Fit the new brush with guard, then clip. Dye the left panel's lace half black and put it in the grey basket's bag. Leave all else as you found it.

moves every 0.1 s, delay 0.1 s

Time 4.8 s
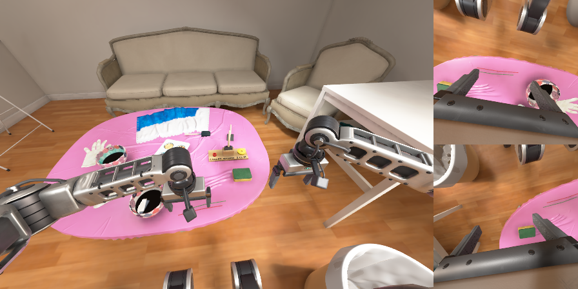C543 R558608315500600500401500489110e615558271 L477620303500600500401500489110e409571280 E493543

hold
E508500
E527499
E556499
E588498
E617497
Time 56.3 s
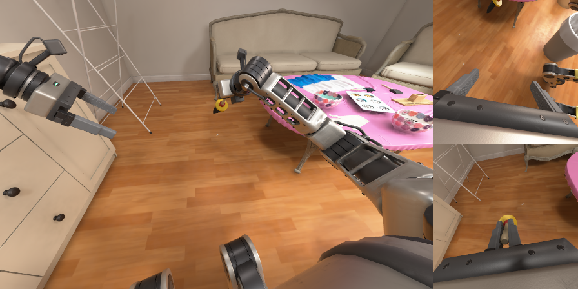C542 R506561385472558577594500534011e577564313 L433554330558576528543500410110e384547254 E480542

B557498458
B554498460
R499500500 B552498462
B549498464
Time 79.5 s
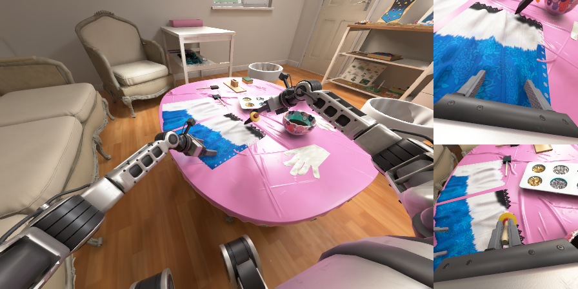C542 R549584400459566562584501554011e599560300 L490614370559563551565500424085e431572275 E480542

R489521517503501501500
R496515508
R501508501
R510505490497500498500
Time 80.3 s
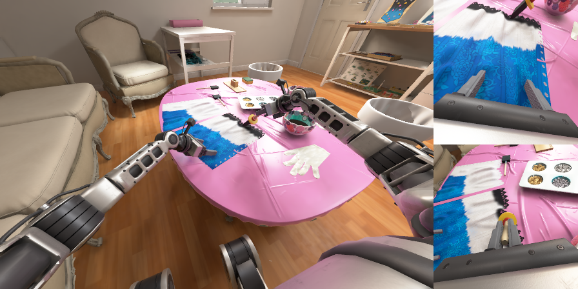C542 R550589401459565564584501554011e597562301 L490614370559562551565500424085e431573276 E480542

R505503493
R502492497497499498500
R502481497
R501482499
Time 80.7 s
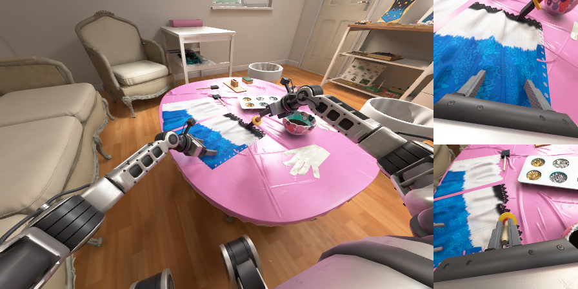C542 R552587398460568561584501554011e601560298 L490614370559562551565500424085e431572275 E480542

hold
hold
hold
R483502512502500502500
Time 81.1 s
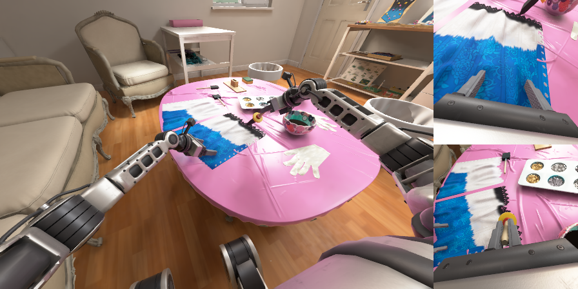C542 R552583398460568561584501554011e601558299 L490614370559562551565500424085e431572275 E480542

R466503524505500503500
R457504529506500503500
R458504528506501504500
R458505528506500504500
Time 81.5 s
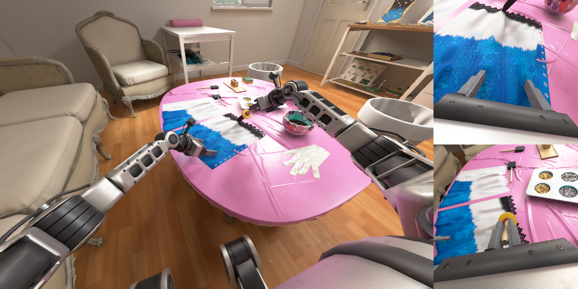C542 R538584408457562565584501555011e592562305 L490614370559563551565500424085e431573275 E480542

R460506529506500503500
R465510531506500503500
R472515531505501503500
R483520522
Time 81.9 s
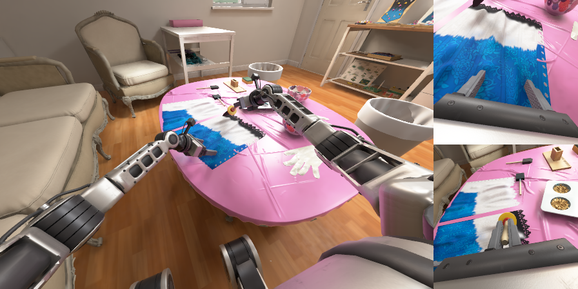C542 R524587419454555569584501555011e575565314 L490614370559563551565500424085e431572275 E480542

R491520513502500501500
R497514506
R501507499499500500500
R511504485496500497500
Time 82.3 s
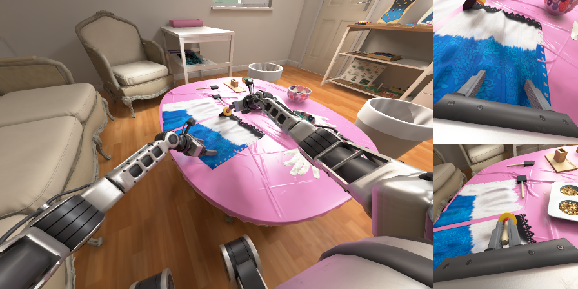C542 R519593425453551572584501555011e565565317 L490614370559563551565500424085e431572276 E480542

R522502471494500495500
R527502463492500495500e543506479
R527502461491500495500e540503479
R527502461491499495500
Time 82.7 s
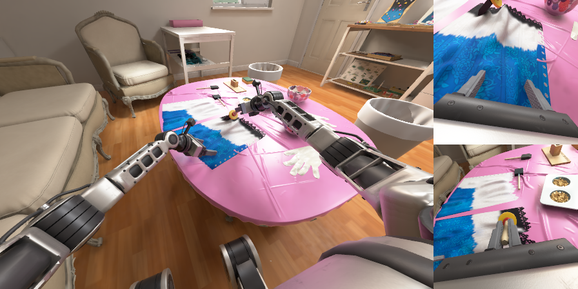C542 R527591413455557569584500554011e578568311 L490614370559562551565500424085e431573275 E480542

R526503463492499495500
R516504476494499496500
R507503489
R504494493496500498500
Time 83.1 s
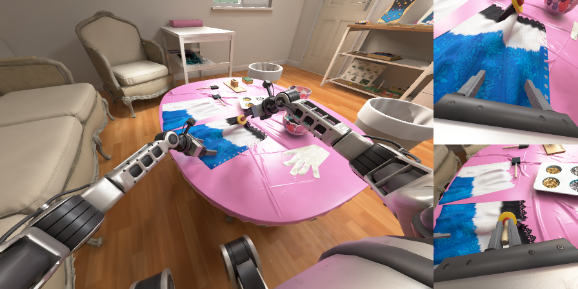C542 R535590402457563565583500555011e592566303 L490614370559562551565500424085e431572276 E480542

R505487492496500498500
R505497493
R504515495498500499500
R503517497
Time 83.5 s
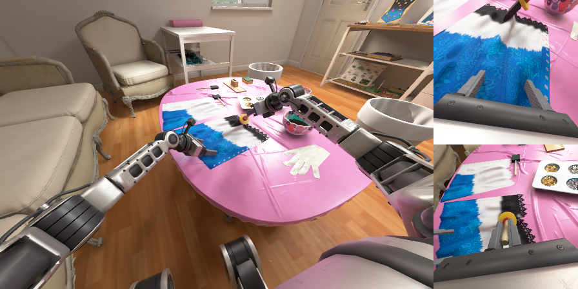C542 R537588399458566563583500555011e594564303 L490614370559562551565500424085e431572276 E480542

R503508496
R510506485496500498500
R518504474493500496500
R522503468492500495500
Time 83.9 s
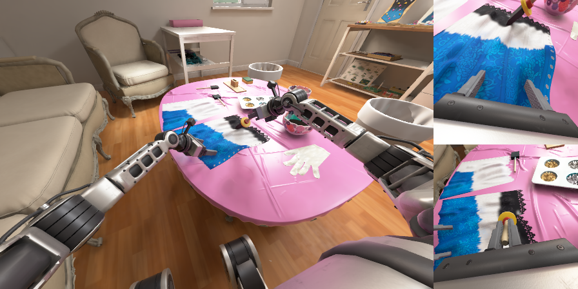C542 R539590396458565563583500555011e597564300 L490614370559562551565500424085e431572276 E480542

R523503468492500495500
R523503469492500495500
R517502471492499496500
R513503482
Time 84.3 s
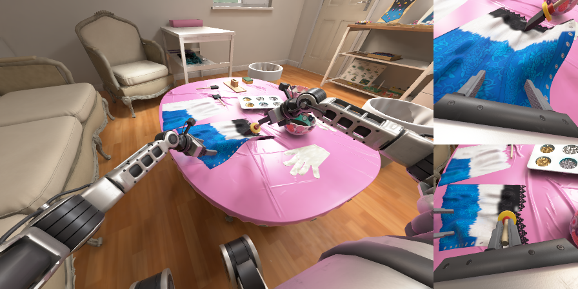C542 R548589383461572558583500555011e608556292 L490614370560562551565500424085e431572276 E480542

R504502492496499498500
R502495497
R502489498
R501498499
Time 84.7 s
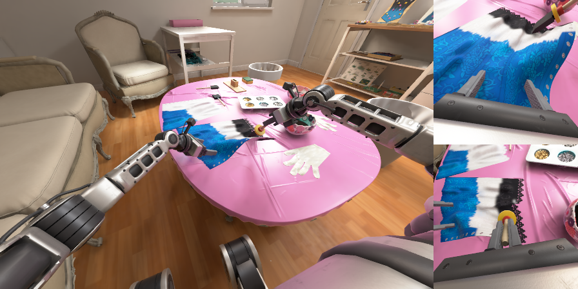C542 R551587378464576554583500555011e611551289 L490614370560562551565500424085e431572275 E480542

R499512500
R499514501
R501506499
R507505492497500499500
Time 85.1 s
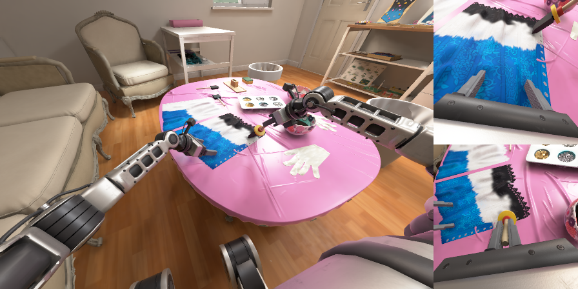C542 R551588378463575555583500556011e612551289 L490614370559562551565500424085e431572276 E480542

R512504484496500498500
R515504480495500497500
R515503480495500497500
R511504487
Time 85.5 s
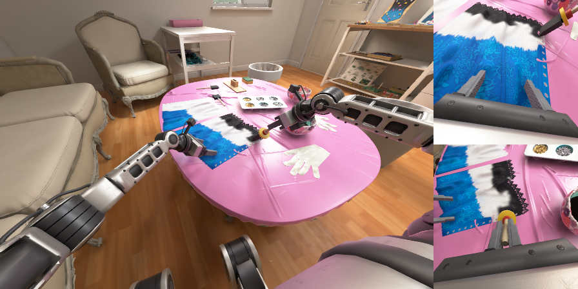C542 R555588373464577553583500556011e616544285 L490614370559562551565500424085e431572276 E480542

R505502494497500498500
R502490497497500498500
R501479498
R500481500
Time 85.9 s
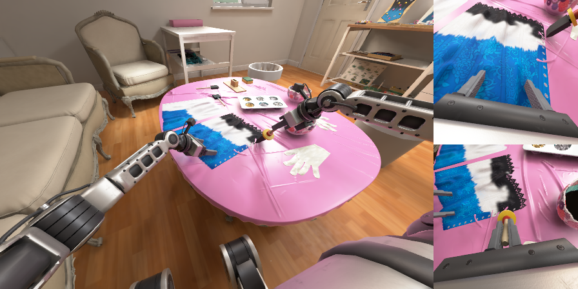C542 R558586369466579550583500556011e617538283 L490614370559562551565500424085e431572275 E480542

hold
hold
hold
R489501515502499501500
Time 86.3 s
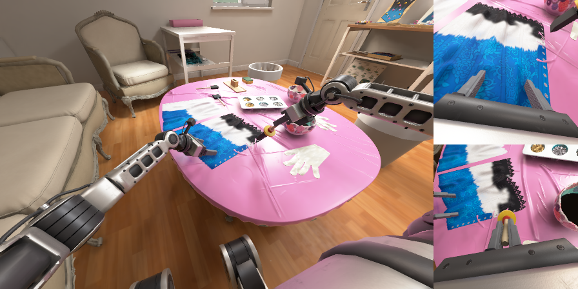C542 R558581369466580550583500556011e617537283 L490614370559562551565500424085e431572275 E480542

R477503530504497501500
R471505537505497501500
R472505536506497501500
R475510534506498502500
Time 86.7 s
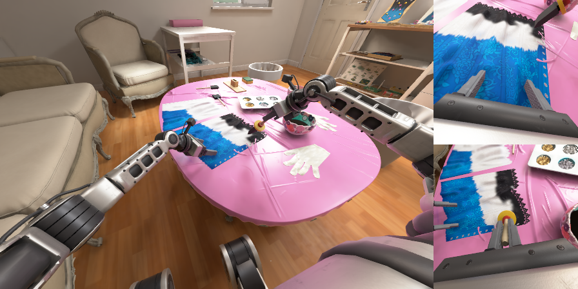C542 R548582381463576553581498559011e609553292 L490614370559562551565500424085e431572275 E480542

R479515531505499502500
R486519522503500501500
R494519511502501501500
R499513504
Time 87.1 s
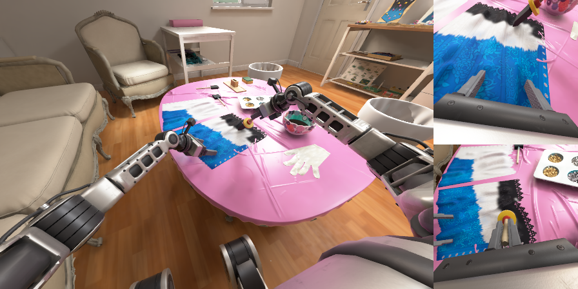C542 R540589392461572557580497560011e598562300 L490614370559562551565500424085e431572275 E480542

R501507499
R507505490497500498500
R513504481495500496500
R516504476494500496500
